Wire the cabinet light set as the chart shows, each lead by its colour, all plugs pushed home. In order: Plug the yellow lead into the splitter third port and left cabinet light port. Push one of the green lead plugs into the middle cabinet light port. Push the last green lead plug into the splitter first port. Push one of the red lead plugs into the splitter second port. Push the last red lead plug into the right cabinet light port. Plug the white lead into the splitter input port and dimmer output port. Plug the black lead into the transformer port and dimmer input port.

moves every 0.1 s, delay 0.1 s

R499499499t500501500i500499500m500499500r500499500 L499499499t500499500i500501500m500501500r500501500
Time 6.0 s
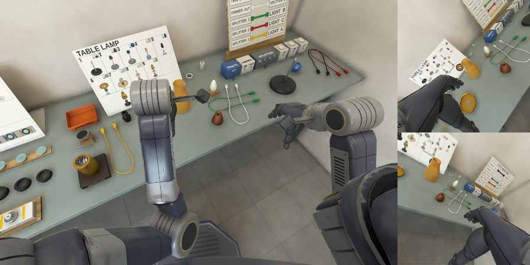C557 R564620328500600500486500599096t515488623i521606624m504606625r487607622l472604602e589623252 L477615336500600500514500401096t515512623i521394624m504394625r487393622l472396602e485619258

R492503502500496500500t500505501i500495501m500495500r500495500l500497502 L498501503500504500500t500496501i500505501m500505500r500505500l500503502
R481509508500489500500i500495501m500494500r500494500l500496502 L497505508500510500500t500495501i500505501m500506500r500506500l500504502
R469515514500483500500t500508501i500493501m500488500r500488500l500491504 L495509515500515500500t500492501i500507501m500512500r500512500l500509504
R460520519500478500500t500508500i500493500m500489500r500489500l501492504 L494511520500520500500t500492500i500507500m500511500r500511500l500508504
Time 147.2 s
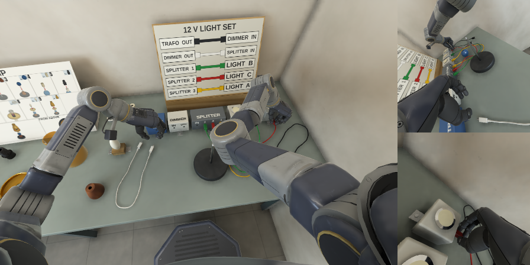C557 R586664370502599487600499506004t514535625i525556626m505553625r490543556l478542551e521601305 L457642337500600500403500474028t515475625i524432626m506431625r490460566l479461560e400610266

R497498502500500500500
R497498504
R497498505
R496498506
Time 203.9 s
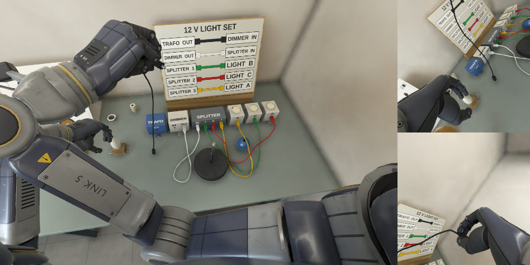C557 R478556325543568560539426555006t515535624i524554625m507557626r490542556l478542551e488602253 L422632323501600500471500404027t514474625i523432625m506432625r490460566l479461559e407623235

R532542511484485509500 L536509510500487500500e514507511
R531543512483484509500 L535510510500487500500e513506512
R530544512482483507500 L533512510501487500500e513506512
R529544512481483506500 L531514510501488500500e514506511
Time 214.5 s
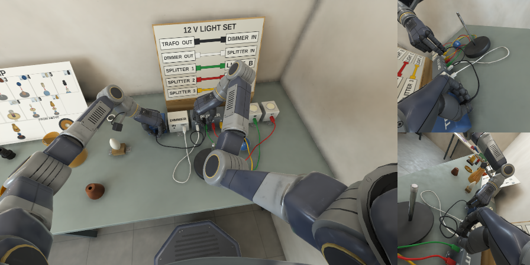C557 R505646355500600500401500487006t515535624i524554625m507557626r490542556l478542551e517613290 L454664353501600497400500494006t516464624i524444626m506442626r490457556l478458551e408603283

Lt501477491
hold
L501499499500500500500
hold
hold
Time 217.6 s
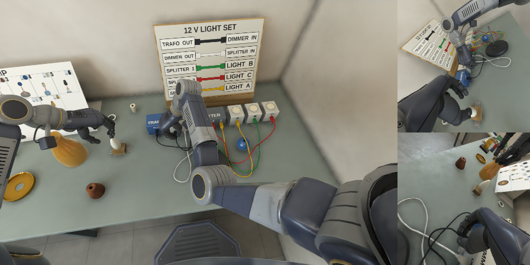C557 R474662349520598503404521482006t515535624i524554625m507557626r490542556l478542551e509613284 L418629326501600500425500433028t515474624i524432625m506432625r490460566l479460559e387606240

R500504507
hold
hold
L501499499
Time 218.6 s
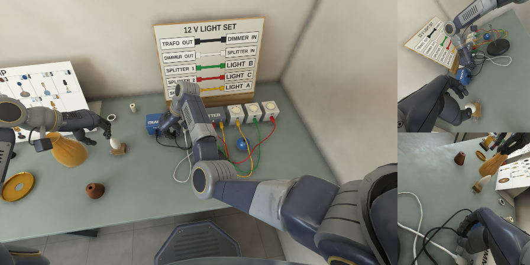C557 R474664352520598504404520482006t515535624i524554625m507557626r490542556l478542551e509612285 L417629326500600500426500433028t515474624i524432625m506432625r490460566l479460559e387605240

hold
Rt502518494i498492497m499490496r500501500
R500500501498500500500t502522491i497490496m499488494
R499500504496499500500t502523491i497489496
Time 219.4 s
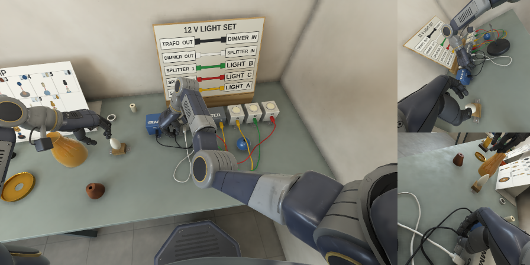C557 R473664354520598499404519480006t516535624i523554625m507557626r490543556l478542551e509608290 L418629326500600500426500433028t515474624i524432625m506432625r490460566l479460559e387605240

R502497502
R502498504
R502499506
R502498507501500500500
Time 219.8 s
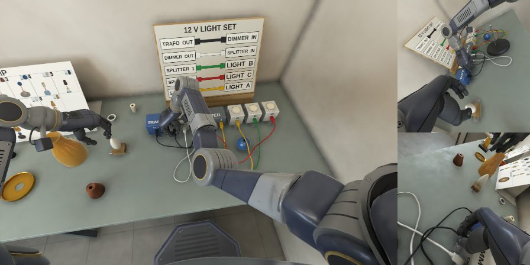C557 R473664355520598499404519480006t516535624i524555625m507557626r490543556l478542551e510607291 L418629326500600500426500433028t515474624i524432625m506432625r490460566l479460559e387605240

R503498508
R503498509
R503498510
R503498512
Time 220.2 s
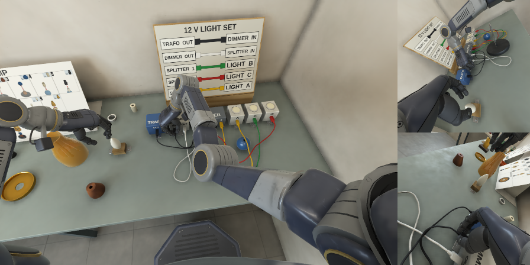C557 R473664356520598498404519479006t517536624i524555626m507558626r490543556l478542551e510606294 L418628326500600500426500433028t515474624i524432625m506432625r490460566l479460559e387605241

R503498513
R504498514
R503498512
R503498514
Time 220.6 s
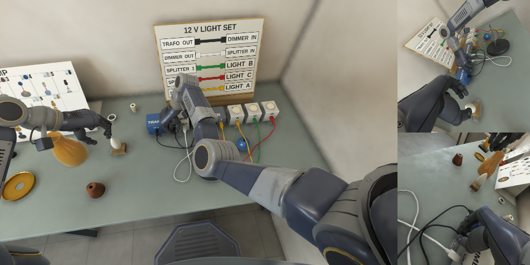C557 R473664358520598498404519478006t518537624i525557626m507559626r490543556l478542551e511604297 L418629327500600500426500433028t515474624i524432625m506432625r490460566l479460559e387605242

R503498515
R501500500500500500500
hold
hold
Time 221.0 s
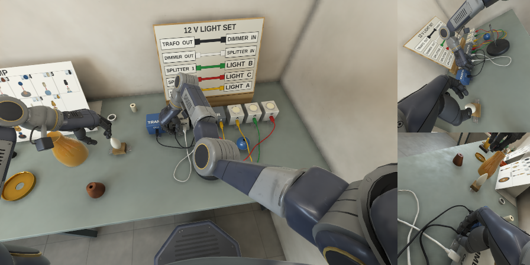C557 R473664357520598497405519477005t518537624i524556626m507558626r490543556l478542551e510604296 L418629326500600500426500433028t515474624i524432625m506432625r490460566l479460559e387605241

R502500502
hold
hold
R502500500
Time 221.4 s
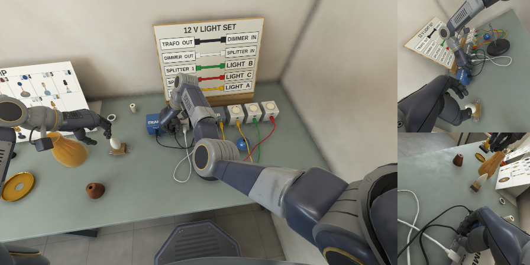C557 R473664357520598497405519477005t518537624i524556626m507558626r490543556l478542551e510604296 L418628326500600500426500433028t515474624i524432625m506432625r490460566l479460559e387605241

R503500498
R503500496
R503500495
hold
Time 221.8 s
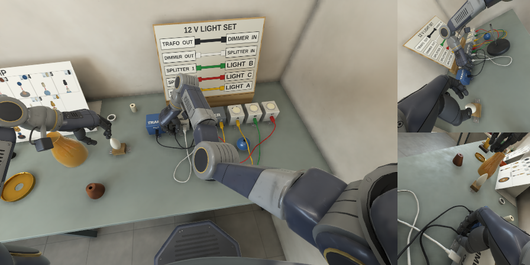C557 R473663356520598498404519478005t517537624i524556626m507558626r490543556l478542551e510605294 L418629326500600500426500433028t515474624i524432625m506432625r490460566l479460559e387605240

hold
hold
R501499498500500500500
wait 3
R501499499
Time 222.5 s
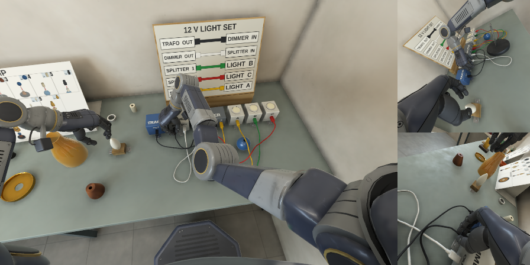C557 R473663356520598498404519478005t516537624i524556626m507558626r490543556l478542551e510605294 L418629326500600500426500433028t515474624i524432625m506432625r490460566l479460559e387605240

hold
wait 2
Rm499486494
Rt500514495i498493497m499492496r500499502l500500501
Rt499501499i500503499m499501498r500499504l500499503
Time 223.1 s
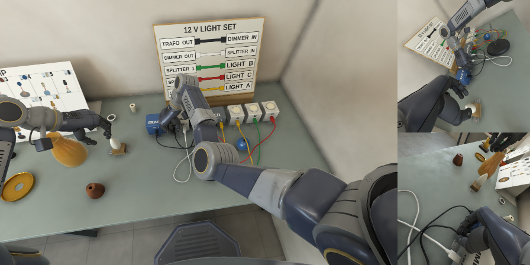C557 R473663356520598498404519478006t517536624i524556626m507558626r490543557l478542552e510605294 L418629326500600500426500433028t515474624i524432625m506432625r490460566l479460559e387605240

Rt499493501i500509500m500507499r500498505l500498505
Rt498491501i500510500m500507499r500499504
Rt498491501i500509500m500506500r500499503
Rt499496500i500503500m500502500r500500504l501500502
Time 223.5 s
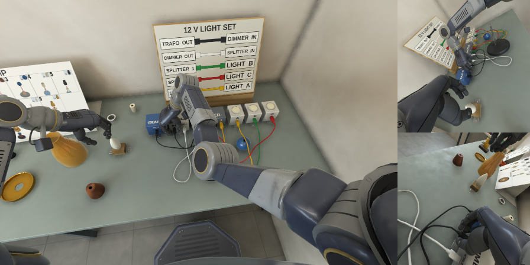C557 R473663356520598498404519478020t515530625i524565626m506565625r490540561l478540556e510605294 L418628326500600500426500433028t515474624i524432625m506432625r490460566l479460559e387605240

Rr499500504
R501498498t500501500i500498500r499500505
R501491495i500499500r499500506l500500502
R501481492499501500500r500501506
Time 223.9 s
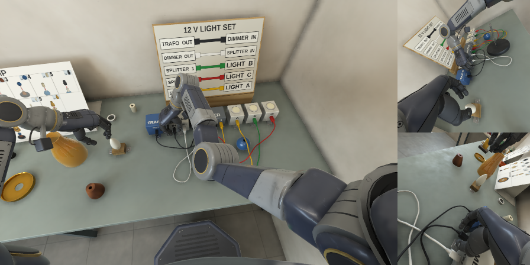C557 R473662356520598498404519478023t515528625i524566626m506566625r490540565l479540558e510605294 L417629326500600500426500433028t515474624i524432625m506432625r490460566l479460559e387605240

R503467488500506502500r500501501
R504459482501511504500t500496500i500504500m500504500r500500498
R506463473501517505500t500494500i500506500m500506500r500500498
R507470467501521506500t500498500i500502500m500502500r500500498
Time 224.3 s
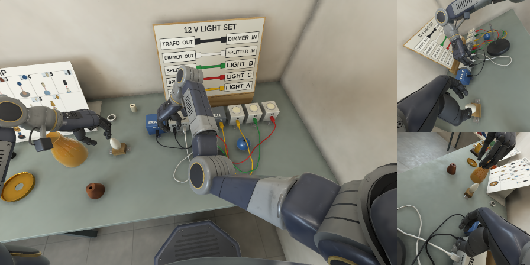C557 R474648350515599497402515490026t515527625i524567626m506568625r490540568l478540559e508609287 L418629326500600500426500433028t515474624i524432625m506432625r490460566l479460559e387605240

R508476461502524507500t501492500i500508500m500508500e500524453
R508480459503525508500t501498500i500502500m500502500e506524449
R508486465503521506500t500490500i500510500m500510500
R507490474503516504500t500489500i500511500m500511500
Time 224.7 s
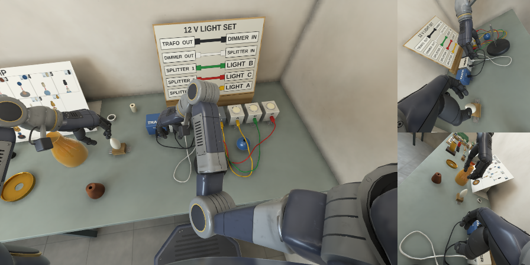C557 R477638333503600498403503526038t515521625i524573626m506574625r490540566l478540559e508620267 L418628326500600500426500433028t515474624i524432625m506432625r490460566l479460559e387605240

R504495485501509502500m500510500
R501498494500503501500
hold
hold
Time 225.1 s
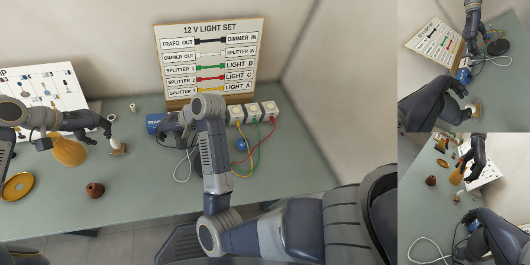C557 R477636328500600500407500537059t515510625i524584626m506584625r490540566l478540559e513624258 L417629326500600500426500433028t515474624i524432625m506432625r490460566l479460559e387605241

hold
hold
hold
hold
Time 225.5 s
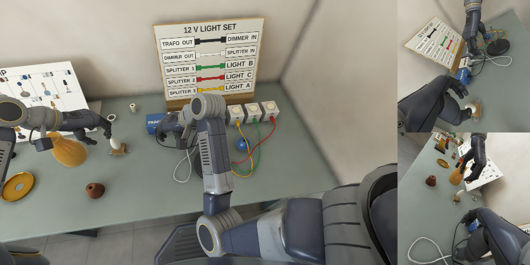C557 R477636328500600500407500537059t515510625i524584626m506584625r490540566l478540559e513624258 L418629326500600500426500433028t515474624i524432625m506432625r490460566l479460559e387605240

hold
hold
hold
hold
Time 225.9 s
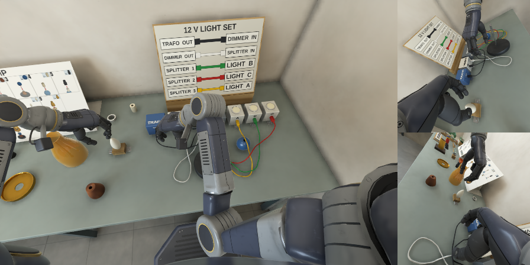C557 R477636328500600500407500537059t515510625i524584626m506584625r490540566l478540559e513624258 L418629326500600500426500433028t515474624i524432625m506432625r490460566l479460559e387605240

hold
hold
hold
hold
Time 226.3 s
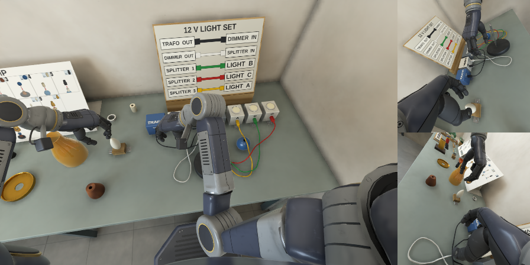C557 R477636328500600500407500537059t515510625i524584626m506584625r490540566l478540559e513624258 L418629326500600500426500433028t515474624i524432625m506432625r490460566l479460559e387605240

done
